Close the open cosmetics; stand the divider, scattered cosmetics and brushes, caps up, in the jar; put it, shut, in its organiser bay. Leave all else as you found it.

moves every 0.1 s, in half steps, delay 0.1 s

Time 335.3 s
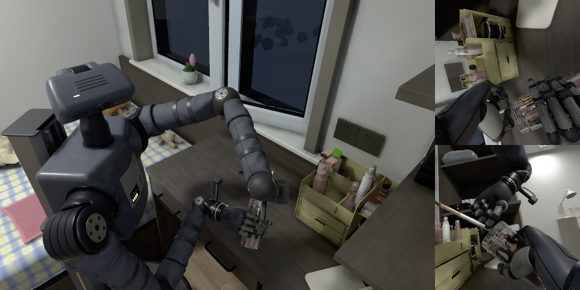C534 R540685413594535495519437425036t515522625i520582627m504563625r487573621l472582609e460704362 L542669425470568567405472486000t518463606i521446607m506455563r490457556l478459551e509601462

Ri501489500r500505500
Rr500499500
Rr500492499 Li501506497
hold
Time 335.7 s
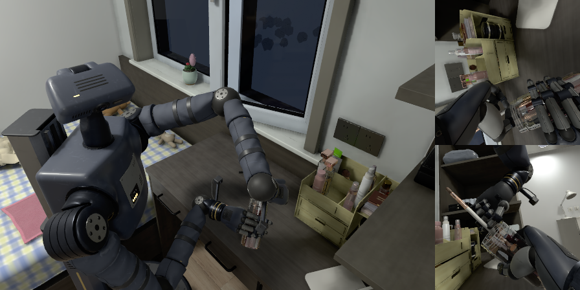C534 R540685413594535494519436425035t515522625i520581627m504563625r487576621l473582609e460704363 L542669425471568567405472486000t519464606i519446608m506455563r490457556l478459551e509601461

Rr500503500
Rr500508501
Rr500505501
Rr500497500
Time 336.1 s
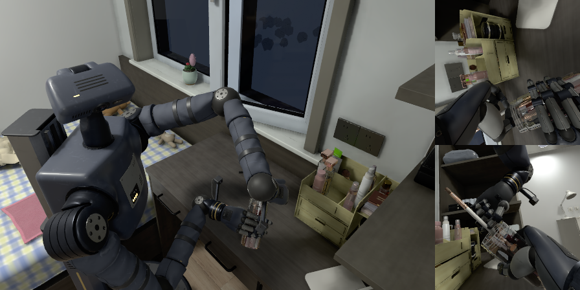C534 R540685413593535494519436425035t515522625i520581627m504563625r487579622l473582609e460704363 L542669425471568567405472486000t519464606i519446608m506455563r490457556l478459551e509601461

Rr501492499 L502490510
Rr500496499 L505476522
Rr500504500 L508466530
L510464531
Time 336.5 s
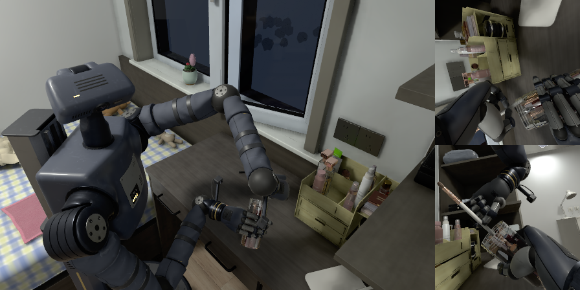C534 R540685413593535494519436425035t515522625i520581627m504563625r488574621l473582609e460704363 L543665428471568567405473486000t519464606i519446608m506455563r490457556l478459551e509600464

L507474523
Rr500496500 L502488510502500501500t499495498i501506496
Rr500493499
Rr500497500
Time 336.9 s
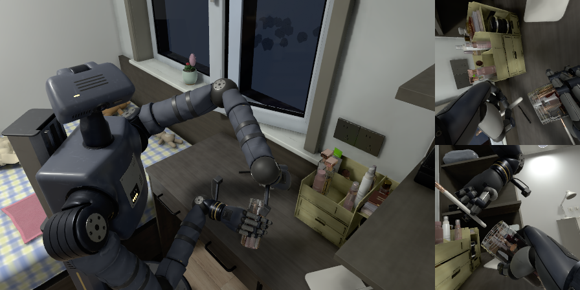C534 R540685413594535494519436425035t515522625i520581627m504563625r488576621l473582609e460704363 L544661432470568567405472486000t519464606i519446608m506455563r490457556l478459551e508597468

Rr500504500
hold
hold
R492498494500496500500r500497500 L495498482490506507500
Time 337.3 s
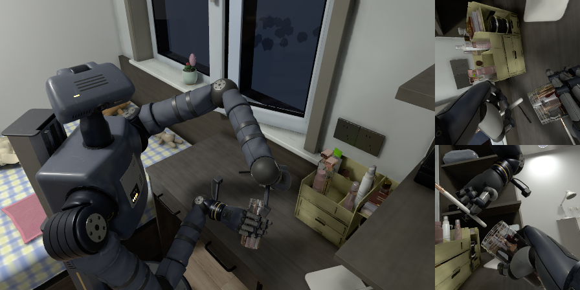C534 R540685413594535494519436425035t515522625i520581627m504563625r488578621l473582609e460704363 L544661432470568567405472486000t518464606i519446608m506455563r490457556l478459551e508597468

R482496487500492500500r500494499 L490496465478514514500
R474496479500488500500r500497500 L487502450470526524500e502508521
R468496474500484500500r500504501 L488512444463536529500e505518527
R460496467500476500500 L493528448461546528500e510532535
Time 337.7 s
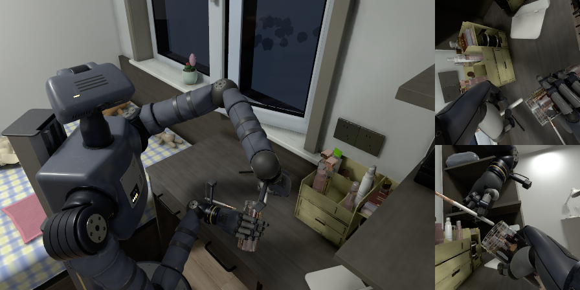C534 R536684410594535501525436427035t515522625i520581627m504563625r488574621l473582609e458705357 L542662423470575559409459506000t518464606i519446608m506455563r490457556l478459551e508598470

R450496460500468500500 L498542455462554525500t501493497i502507495e512544541
R444496455500464500500r500499500 L502554466465560519500e511550544
R440494453500462500500r500496499 L506564476466562513500
R447492458500466500500 L510572487465564508500t500494497
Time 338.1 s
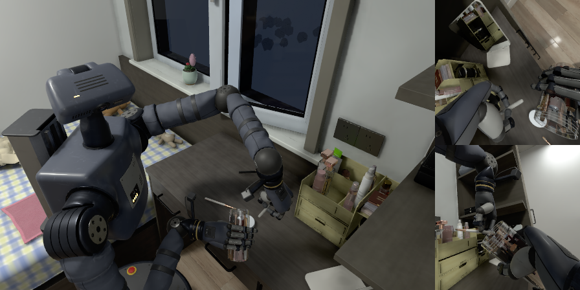C534 R525684402590535524542436435035t515522625i520581627m504563625r488577622l473582609e450705335 L542672414479585548430452553000t518463606i521446608m506455563r490457556l478459551e511606478

R454494466498472499500r500502500 L513576495465564504500
R466496474498482499500 L515582505462562501500
R477496483500490500500 L517586510462560501500
R488498492r500498500 L519584515464554501500e486584546
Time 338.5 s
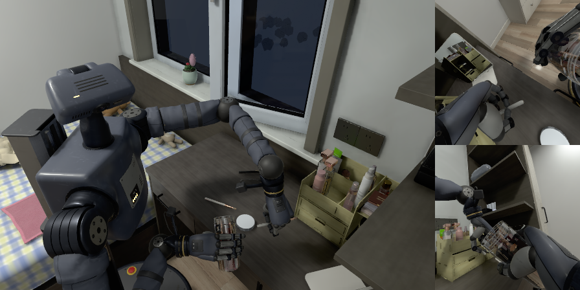C534 R515682395585535540553436444035t515522625i520581627m504563625r488578622l473582609e443697314 L546689412495595530466470589000t518463606i521446608m506455563r490457556l478459551e511623490

R496500498500498500500r500495499 L520582518466548502500
Rr500497499 L519578517468542503500
Rr500503500 L517576516472536503500
L512560512482524501500
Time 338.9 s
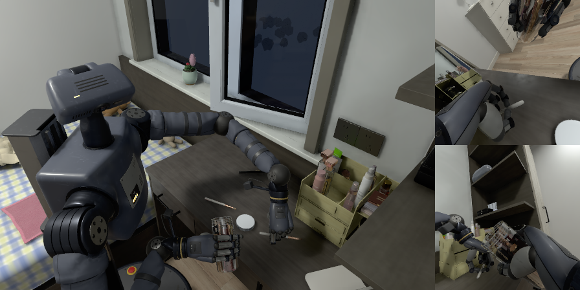C534 R514682395584535542554436445035t515522625i520581627m504563625r488574621l473582609e442696311 L550707414499600506500494600000t518463606i521446608m506455563r490457556l478459551e508642498

L507542508491512500500
Rr500496500 L505530504496506500500
Rr500493499 L501522503
R500498500r500497500 L500512500501500498500
